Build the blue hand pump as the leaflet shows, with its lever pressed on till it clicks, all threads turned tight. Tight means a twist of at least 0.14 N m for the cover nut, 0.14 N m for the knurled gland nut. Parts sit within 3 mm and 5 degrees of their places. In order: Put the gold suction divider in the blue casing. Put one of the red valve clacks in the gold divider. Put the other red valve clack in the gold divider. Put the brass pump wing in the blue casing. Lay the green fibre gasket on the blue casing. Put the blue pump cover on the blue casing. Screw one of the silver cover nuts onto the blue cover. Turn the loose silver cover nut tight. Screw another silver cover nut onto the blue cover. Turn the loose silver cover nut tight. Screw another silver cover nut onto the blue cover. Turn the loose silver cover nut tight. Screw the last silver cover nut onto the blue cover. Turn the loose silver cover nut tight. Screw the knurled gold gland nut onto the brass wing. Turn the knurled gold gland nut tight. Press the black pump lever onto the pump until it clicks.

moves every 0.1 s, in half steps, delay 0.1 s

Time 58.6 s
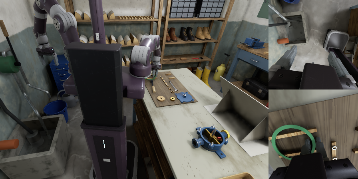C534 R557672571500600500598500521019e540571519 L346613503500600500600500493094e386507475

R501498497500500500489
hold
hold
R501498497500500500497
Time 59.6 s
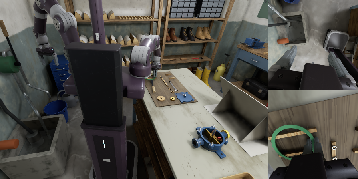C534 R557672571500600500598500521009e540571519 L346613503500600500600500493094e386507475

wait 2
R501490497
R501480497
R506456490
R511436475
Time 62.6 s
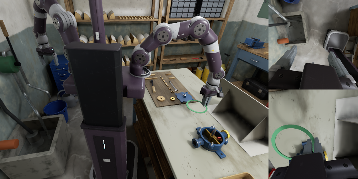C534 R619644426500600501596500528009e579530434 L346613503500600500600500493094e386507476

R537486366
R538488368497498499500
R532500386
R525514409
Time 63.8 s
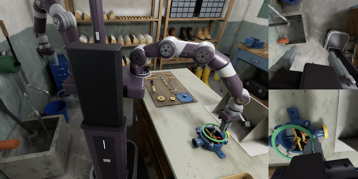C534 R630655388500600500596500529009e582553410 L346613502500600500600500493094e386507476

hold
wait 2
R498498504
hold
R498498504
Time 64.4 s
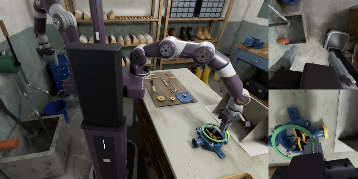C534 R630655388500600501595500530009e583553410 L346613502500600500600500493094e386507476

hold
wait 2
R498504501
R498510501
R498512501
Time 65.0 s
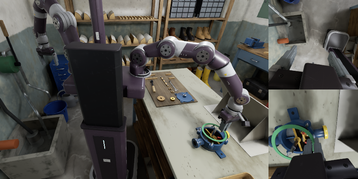C534 R630656388500600501595500530009e583553411 L346613502500600500600500493094e386507476

R498512501
R498518501
R499522503
R499520503
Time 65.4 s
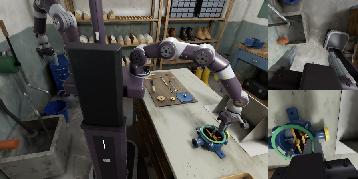C534 R630659388500600501595500530009e583556410 L346613502500600500600500493094e386507476

R500514500
R500510500
R498506501499500498500
hold
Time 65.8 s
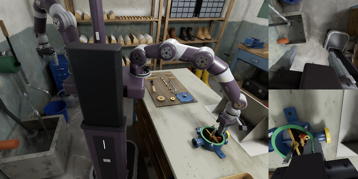C534 R630663388500600501595500530009e584559410 L346613502500600500600500493094e386507476

hold
hold
R498502501498500501523
hold
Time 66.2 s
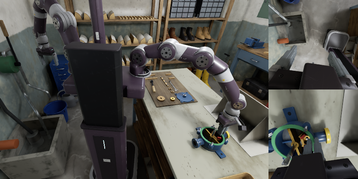C534 R630663388500600500595499530009e583559410 L346613502500600500600500493094e386507476

hold
hold
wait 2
R498490501
R499478503
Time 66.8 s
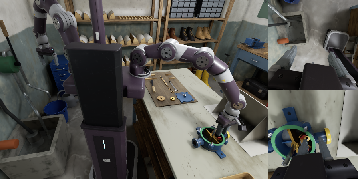C534 R630663388500600500595500530032e584559410 L346613502500600500600500493094e386507475

R497456511
R495440526
R487450564500502500500
R478470601
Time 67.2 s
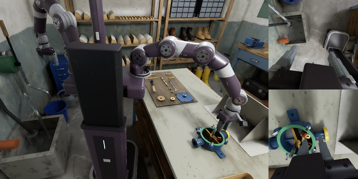C534 R629656391500600499595500530032e583551412 L346613502500600500600500493094e386507476

R472488626503504501500
R472498630503504501500
R472502630501504502500
R471502631
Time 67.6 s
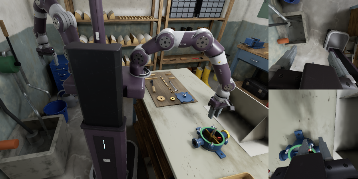C534 R624652414501600500596500528032e582541425 L346613502500600500600500493094e386507476

R471502631503504501500
R470502634
R471502631503504501500
R471502631
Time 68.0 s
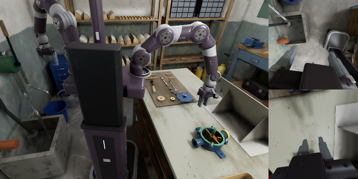C534 R619653440500600499597500525032e582536442 L346613502500600500600500493094e386506476

R471502631502504499500
R472502630502504499500
R472506626503504501500
R474510618
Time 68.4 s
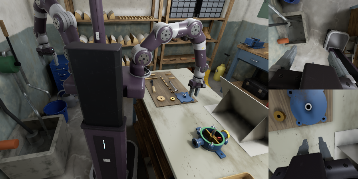C534 R613653467501600499597500523032e579535459 L346613503500600500600500493094e386506476

R482524587503502501500
R488538558
R494546529
R497544511
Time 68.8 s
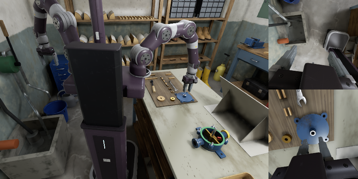C534 R608658486500600499598500521032e578540472 L346613503500600500600500493094e386507476

R499528503
hold
hold
hold
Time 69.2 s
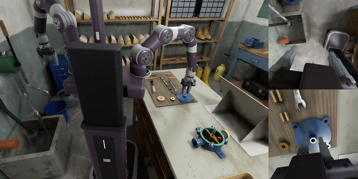C534 R608665487500600500598500521032e579546474 L346613503500600500600500493094e386507475

hold
R499498498
R500498496
hold
hold
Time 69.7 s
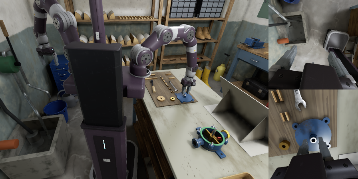C534 R608665487500600500598500521032e579545473 L346613503500600500600500493094e386507476

hold
R499508498500502500500
R499516498
R499524498
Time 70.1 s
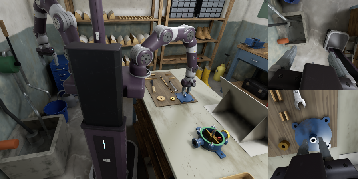C534 R608666487500600500598500520032e579546473 L346613503500600500600500493094e386507476

R500526500
R500518500
hold
hold
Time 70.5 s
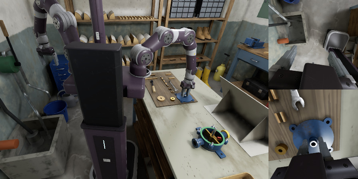C534 R608670487500600500598500520032e580550474 L346613503500600500600500493094e386507476

hold
R499498498500500500468
hold
hold
hold
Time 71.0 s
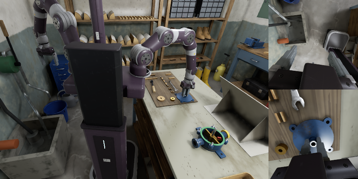C534 R608670487500600500598500520022e580550474 L346613503500600500600500493094e386507476

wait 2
R499492498
R499480498
R501452490
R502426476
R503424438502498499500
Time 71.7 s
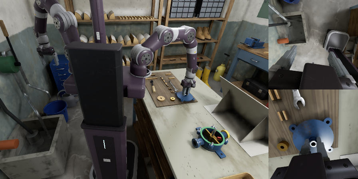C534 R608665486500600500598500521022e580547473 L346613503500600500600500493094e386507475

R505430399
R508442372500498500500
R509450367498498501500
R509458367498496501500
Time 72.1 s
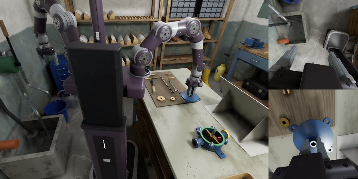C534 R610653465500600501597500522022e578534460 L346613503500600500600500493094e386506475

R509458367
R507458366499498498500
R507456366499496498500
R507456366
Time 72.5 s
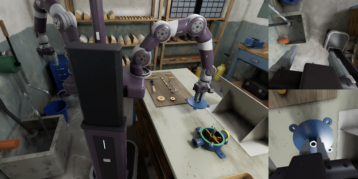C534 R612645438500600501597500525022e577529442 L346613503500600500600500493094e386507475

R508456365497498499500
R508456365497498499500
R509456367497496499500
R509458369
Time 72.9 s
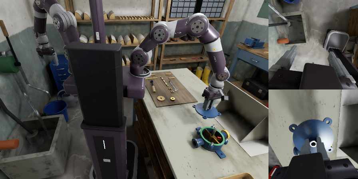C534 R614639414500600501596500527022e573526426 L346613502500600500600500493094e386507475

R507464375499498498500
R505486399499498498500
R504510428
R502530460
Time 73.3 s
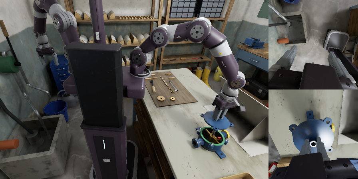C534 R616634388500600501596500529022e571528413 L346613502500600500600500493094e386507476

R501534483
R501522497
hold
hold
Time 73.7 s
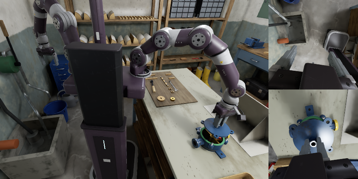C534 R616641384500600500596500529022e573535409 L346613502500600500600500493094e386507476

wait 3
R497492502
hold
R498490504
hold
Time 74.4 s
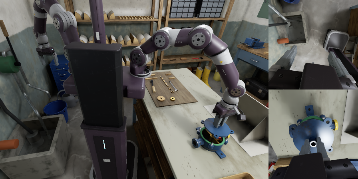C534 R616641384500600500596500529022e573535409 L346613502500600500600500493094e386507476

R498492504500498500500
hold
R498496501
R498498501
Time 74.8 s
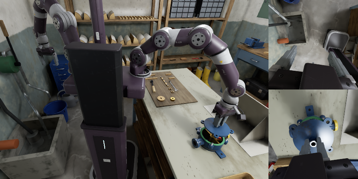C534 R616641384500600500595500530022e573535409 L346613502500600500600500493094e386507476

R498504501
R499508503
R499512503
R498516501
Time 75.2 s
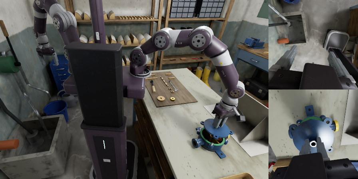C534 R616643384500600500595500530022e574536408 L346613502500600500600500493094e386507476

R497518502
R497520502
R497518502
R497518502
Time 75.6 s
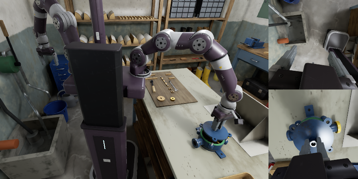C534 R616648384500600500595500530022e575540408 L346613502500600500600500493094e386507476

R497514502
hold
hold
hold
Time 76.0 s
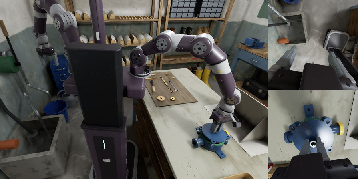C534 R616653384500600500595500530022e576543407 L346613502500600500600500493094e386507476

hold
R499492503
hold
R498498501
R497502502
